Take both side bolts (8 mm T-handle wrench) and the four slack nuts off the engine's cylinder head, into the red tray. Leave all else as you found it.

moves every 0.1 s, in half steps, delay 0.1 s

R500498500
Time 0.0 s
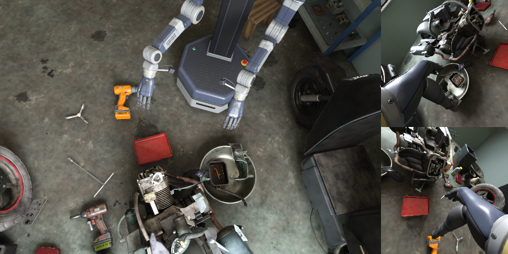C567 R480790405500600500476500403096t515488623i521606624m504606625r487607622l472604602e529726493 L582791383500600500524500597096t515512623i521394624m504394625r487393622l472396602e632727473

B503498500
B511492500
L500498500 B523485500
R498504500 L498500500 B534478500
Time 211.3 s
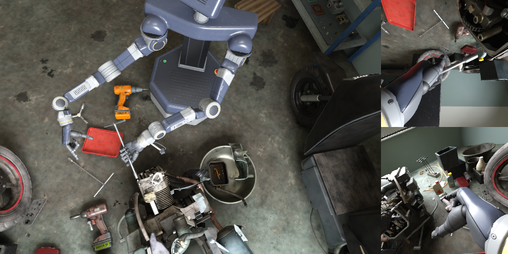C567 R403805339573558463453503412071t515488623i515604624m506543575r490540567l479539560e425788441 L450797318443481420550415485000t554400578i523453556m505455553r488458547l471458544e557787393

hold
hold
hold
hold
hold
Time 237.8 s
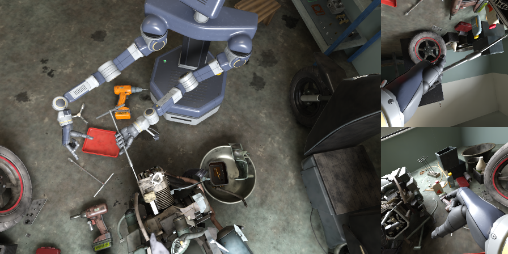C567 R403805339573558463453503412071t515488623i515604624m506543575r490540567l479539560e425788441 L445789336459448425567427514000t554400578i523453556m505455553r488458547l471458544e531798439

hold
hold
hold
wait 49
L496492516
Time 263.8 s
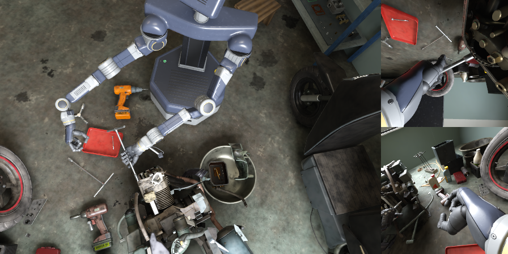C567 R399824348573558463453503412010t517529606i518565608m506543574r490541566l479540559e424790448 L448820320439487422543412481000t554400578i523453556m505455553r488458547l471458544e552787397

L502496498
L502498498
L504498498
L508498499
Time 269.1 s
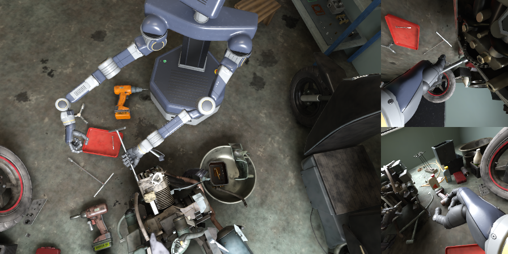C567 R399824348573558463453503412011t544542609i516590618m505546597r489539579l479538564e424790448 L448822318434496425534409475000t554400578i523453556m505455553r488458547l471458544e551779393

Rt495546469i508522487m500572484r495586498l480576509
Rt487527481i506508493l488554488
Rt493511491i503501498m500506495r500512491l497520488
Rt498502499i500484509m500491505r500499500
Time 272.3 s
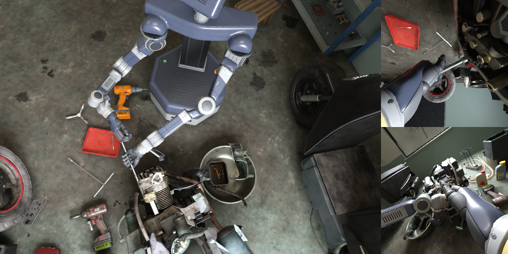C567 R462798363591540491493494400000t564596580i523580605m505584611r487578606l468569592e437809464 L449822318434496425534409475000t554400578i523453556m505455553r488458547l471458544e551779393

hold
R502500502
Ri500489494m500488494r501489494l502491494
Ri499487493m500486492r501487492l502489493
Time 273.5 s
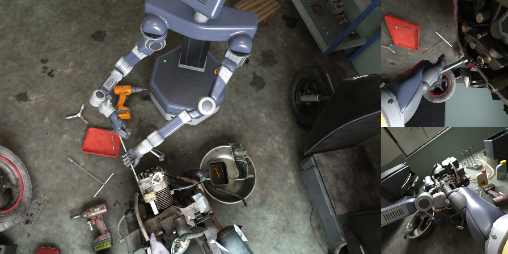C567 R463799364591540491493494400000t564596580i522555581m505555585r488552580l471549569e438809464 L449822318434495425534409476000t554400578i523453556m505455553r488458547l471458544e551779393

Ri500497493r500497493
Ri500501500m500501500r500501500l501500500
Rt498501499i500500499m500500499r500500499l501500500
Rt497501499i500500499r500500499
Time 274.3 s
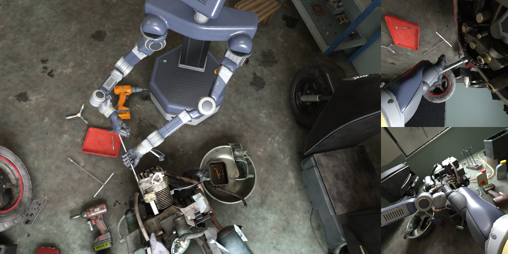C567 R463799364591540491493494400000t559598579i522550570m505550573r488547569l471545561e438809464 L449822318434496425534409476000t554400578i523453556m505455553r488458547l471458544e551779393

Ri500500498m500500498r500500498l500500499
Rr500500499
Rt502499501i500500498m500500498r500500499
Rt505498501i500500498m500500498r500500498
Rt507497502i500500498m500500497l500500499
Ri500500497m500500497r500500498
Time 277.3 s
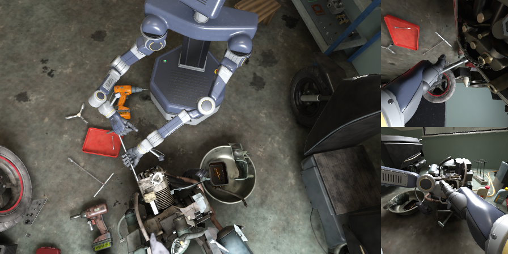C567 R461808367567574497522477405000t565596580i523547558m505545553r488541558l474540562e433806463 L448823318434495425534409476000t554400578i523453556m505455553r488458547l471458544e551779393

R501516508479476542500 L502486496
R501518508479474544500t496502499 L502484496
R503518508477474548500t496502499
R503522508474472551500t495502499
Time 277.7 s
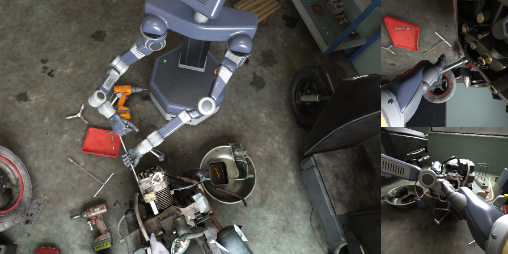C567 R460810368558581498530475408000t561597579i523548558m506544552r489537557l477539568e432805462 L448823318434495425533409477000t554400578i523453556m505455553r488458547l471458544e551780393

R507522511472470551500t495502499r498509494
R507524511472468551500r498509494
R509526511472468551500t497501499r497509494
R509530513470468555500
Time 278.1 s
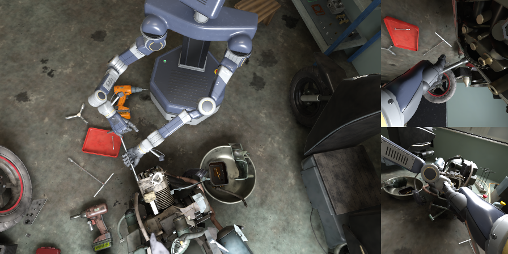C567 R458812367547588496540475412000t556599578i523548558m506543551r491535553l477541573e431803462 L448823319433494426533408477000t554400578i523453556m505455553r488458547l471458544e551780393

R506532515469468559500r496510492
R508534515469468561500e498500518
R510534515469470559500r493512490
R514532516470470553500
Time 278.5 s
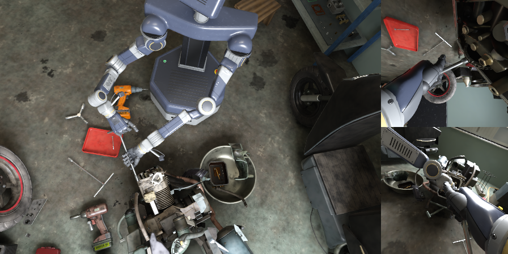C567 R456813368539592496547476415000t554600578i523547558m507543551r495532558l471545554e429801461 L448823319433494426533408478000t554400578i523453556m505455553r488458547l471458544e551780393

R515532514l500501498
hold
hold
R513536513466468555500l499500498
R508540515463464562500
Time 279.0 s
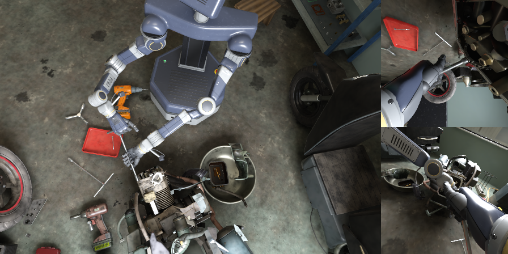C567 R456813368537593496548477415000t554600578i523547558m507543551r495532559l471545553e429801461 L448823319433494426533408478000t554400578i523453556m505455553r488458547l471458544e551780393

R506540515463462564500
R507538513463464560500l500501498 L503476490
R507532509466468551500
hold
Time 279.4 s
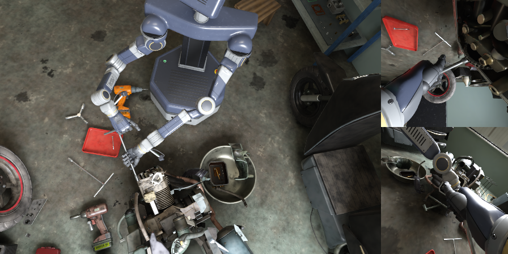C567 R454817369521597490559480422000t554600578i523547557m506543551r493533556l470545551e429801463 L448823319434494426533408478000t554400578i523453556m505455553r488458547l471458544e551780393

hold
hold
Rt501500500l500500496
Rt504499501
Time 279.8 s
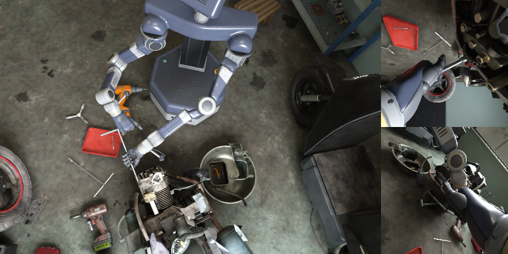C567 R454819369508598482570482431000t555600578i523547557m506543549r490536548l470547553e430803465 L449822318434494425534409477000t554400578i523453556m505455553r488458547l471458544e551780393

R502500500500500504500t506498501 L500488498
R500496498498498504500t507497501 L502492500
R500494496497498506500 L502494502
R499490494497498506500
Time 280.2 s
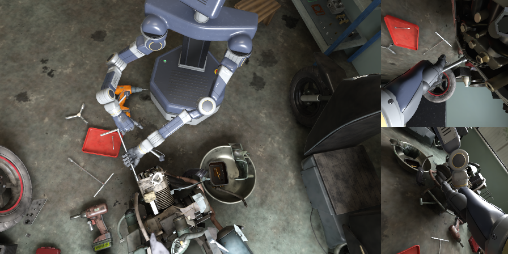C567 R454819369505598481572483433000t561597579i523547557m506543549r490536548l470547553e430802465 L449822318434494425534409477000t554400578i523453556m505455553r488458547l471458544e551780393

R499490494497498506500i500501498m499503499r498506498l501499497
Ri500499514m499499517r499502515l501496510 L500500504
Ri500513537m499508542r499511539l500508531
Ri500531544m499538559r497539555l499519535
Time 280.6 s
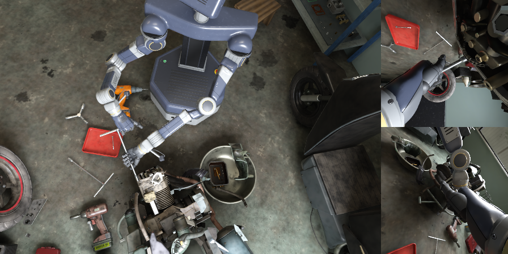C567 R453818368501598479573485434000t564596579i523546560m505541551r490535550l470546554e429801464 L449822318434496425534409475000t554400578i523453556m505455553r488458547l471458544e551779393

R509506495502498498500i501535531m500546543r495548541l497524528
Ri501522511m500529516r498536516l498516510
Ri500509502m500513503r500513503l499508503
Rt501500501i500502500m500504501r500502501l500502501
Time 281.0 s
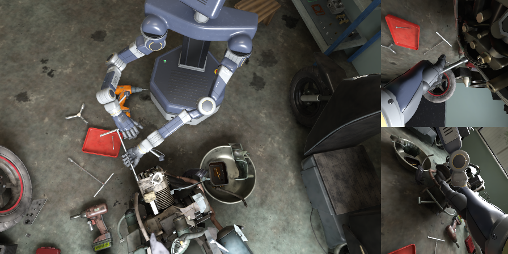C567 R453818367502598478573484434000t564596579i523579605m505580610r486577605l469566590e429801464 L449822318434496425534409476000t554400578i523453556m505455553r488458547l471458544e551779393

Rr500499501
hold
Rt496502499r500499500
Rt495503499
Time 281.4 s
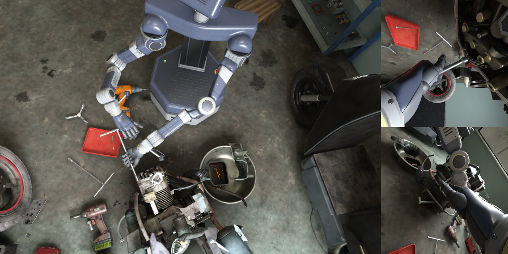C567 R453818368502598478573484434000t566595580i523581605m505584611r487579606l469568591e429801464 L448822318434496425534409476000t554400578i523453556m505455553r488458547l471458544e551779393

Rt497501499
hold
Rt501499500
R504496500502504496500
R506494501505506489500
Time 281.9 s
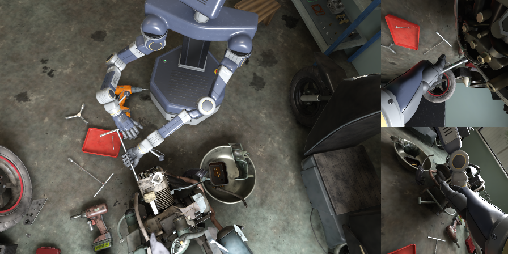C567 R453818368502598479573484434000t563596580i523581605m505584611r487578606l469568591e429801464 L448822318434496425534409476000t554400578i523453556m505455553r488458547l471458544e551779393

R508492501510510479500
R510488503513514473500
R512486503513516471500
R512486503515516470500
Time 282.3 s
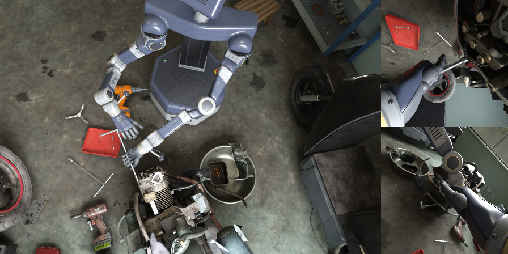C567 R455816368514598485566479427000t564595580i523581605m505584611r487578606l469568591e429802463 L448822318434496425534409475000t554400578i523453556m505455553r488458547l471458544e551779393

R514488504515516470500
R514488502513516469500e504504502
R512486501513516471500e504504502
R506482503515516473500
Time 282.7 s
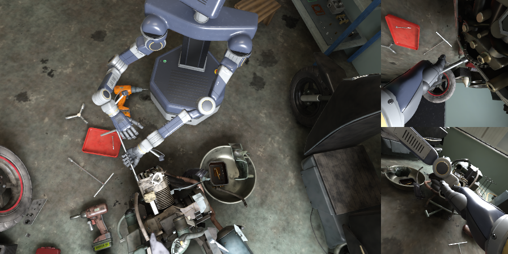C567 R459814369535593492551474418000t564595580i523581605m505584611r487578606l469568591e431803463 L449822318434496425534409475000t554400578i523453556m505455553r488458547l471458544e551779393

R490456503510510481500
R468426500501504492500
R462426502494506497500
R467444504490514495500
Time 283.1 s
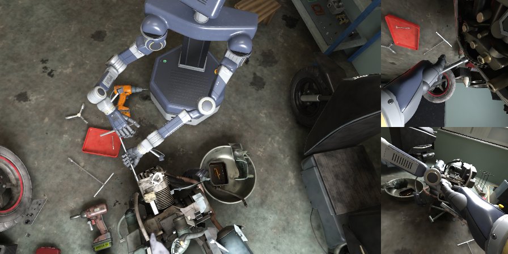C567 R457804369548588495540473412000t564595580i523581605m505584611r487578606l469568591e429801462 L448822318434496425534409476000t554400578i523453556m505455553r488458547l471458544e551779393

R473466509485520490500e511514529
R477484510481524488500e530534541
R481492510479526486500e546546539
R483492510477528485500e554548536
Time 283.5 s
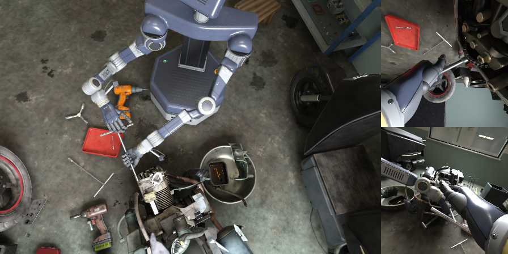C567 R450796370552583479526462411000t564595580i523581605m505584611r487578606l469568591e430803467 L448822318434496425534409476000t554400578i523453556m505455553r488458547l471458544e551779393

R483492510477528487500
R483492510479528488500
R481492508479528486500
R483494508479526486500
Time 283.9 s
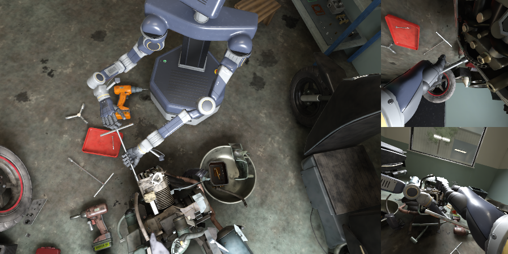C567 R446794371553572455502446416000t564595580i523581605m505584611r487578606l469568591e444813474 L449822318434496425534409476000t554400578i523453556m505455553r488458547l471458544e551779393

R483494510479526488500
R483492510479528488500
R485492508479528486500
R485494508479526486500
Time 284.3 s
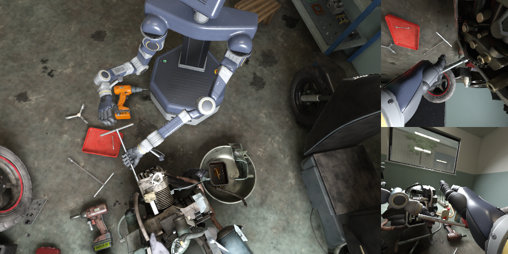C567 R442792372548558434479434428000t564595580i523581605m505584611r487578606l469568591e461821476 L449822318434496425534409476000t554400578i523453556m505455553r488458547l471458544e551779393

R487496507483522490500
R491496505487516493500
R496496504492510495500
hold
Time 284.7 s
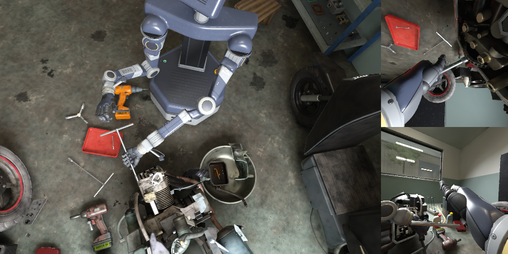C567 R438791373540544420462428442000t564595580i523581605m505584611r487578606l469568591e476825474 L449822318434496425534409476000t554400578i523453556m505455553r488458547l471458544e551779393

hold
hold
Rt500501500i500505503m500502501
Rt498503498i501524508m500516507r500505503l500502501
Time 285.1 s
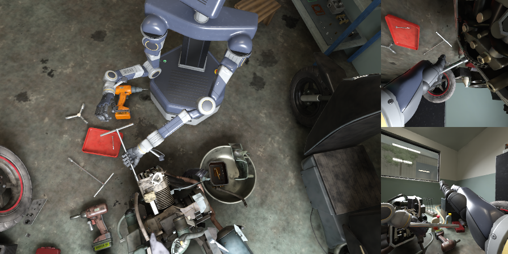C567 R438790373539543418460428443000t564595580i523581605m505584611r487578606l469568591e478825474 L449822318434496425534409476000t554400578i523453556m505455553r488458547l471458544e551779393

Rt495506496i503547502m500538509r499528509l498514507
Rt495506495i503550490m500553496r497550502l495531508
Rt494505497i502531487m500544487r497550492l493542497
Rt495503499i501512491m500527484r498531487l495534489
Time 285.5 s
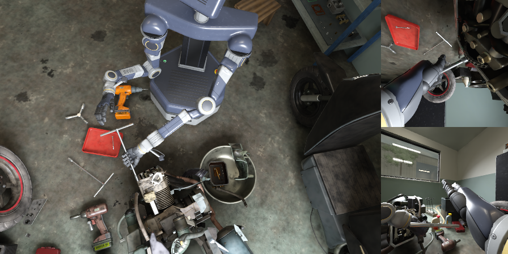C567 R438790373539543419460428443018t560601575i526634605m505634616r484620613l465593600e477825474 L449822318434496425534409476000t554400578i523453556m505455553r488458547l471458544e551779393

Ri500505495m500508494r499514490l498516491
Rt499498502i498497504m500498501r499506494l500505496
Rt500488509i492468523m499469517r500487509l500498502
Rt494474513i491436529m499418509r503440519l502473514
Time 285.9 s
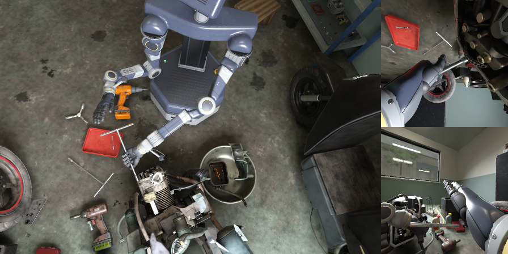C567 R438790373539543419460428443025t555602577i525638603m505646609r483642600l462618589e477825474 L449822318434496425534409476000t554400578i523453556m505455553r488458547l471458544e551779393

Rt483462509i494422517m501407474r506407491l511433503
Rt471456497i499439501m503435454r506422457l515428473
Rt475466493i501470496m502478466r503463453l509456458
Rt486483494r501493475l506488472
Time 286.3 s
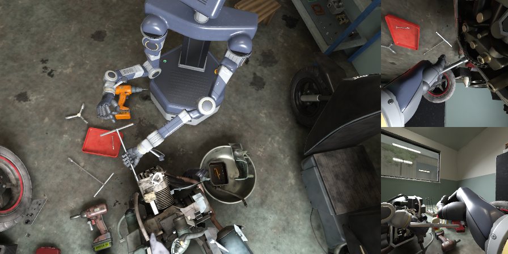C567 R438790373539543419460428443000t533557585i517553626m506545585r489542583l473541580e477825474 L449822318434496425534409476000t554400578i523453556m505455553r488458547l471458544e551779393

Rt495494498i500497499m500499494r501499493l503499492
R502500498t497497499i500496499m500500495r500500495l502500496
R510508481l501501496
R522520460i500500501
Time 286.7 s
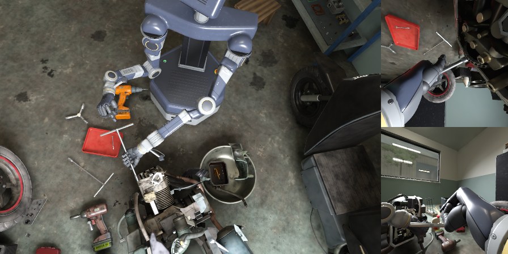C567 R438791372539543419460428443000t522545581i517547624m506543575r490540567l478538561e478825474 L449822318434496425534409476000t554400578i523453556m505455553r488458547l471458544e551779393

R526526450
R525524454
R532522479
R541524509
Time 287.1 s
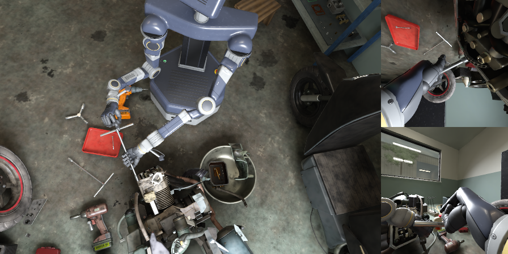C567 R444796362539543419461428443000t521544581i517547624m506544575r490540566l478539560e477825473 L449822318434496425534409476000t554400578i523453556m505455553r488458547l471458544e551779393

R538542534
R527564547
R500576540
R465578524
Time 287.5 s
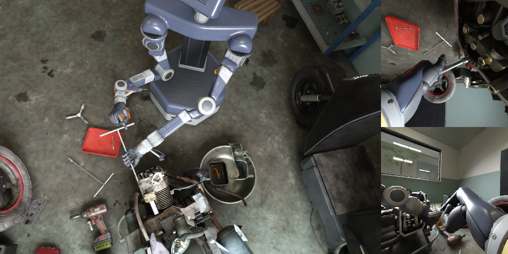C567 R451807369539543418460428443000t521544581i517549625m506544575r490540566l478539560e497824471 L449823318434496425534409476000t554400578i523453556m505455553r488458547l471458544e551780393

R435560503i500498499
R417532483
R422496463
R435462451i500501501
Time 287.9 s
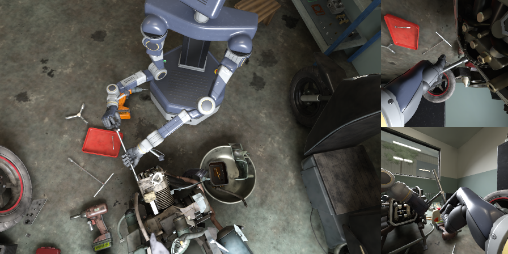C567 R436818368539543419460428443000t521544580i518545623m506544575r490540566l478539560e487825472 L448822318434495425534409476000t554400578i523453556m505455553r488458547l471458544e551779393

R467432450
R501416458i499503501
R539420476i499505502
R567434497
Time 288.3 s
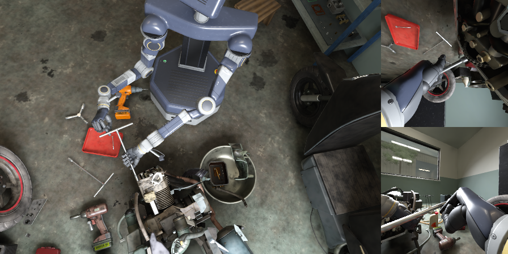C567 R431804359539543419461428443000t521544581i518546624m506544575r490540566l478539560e466823473 L449822318434496425534409475000t554400578i523453556m505455553r488458547l471458544e551779393

R580464521i499503501
R582496539
R565532549
R540558553i500498499 L500492500
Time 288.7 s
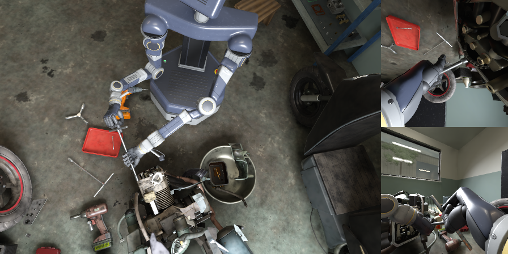C567 R448799364539543418460428443000t521544581i517551626m506544575r490540566l478539560e481825473 L449823318434496425534409475000t554400578i523453556m505455553r488458547l471458544e551780393

R505576543
R471580529i500498499
R437564505i500497499
R419538483i500497499
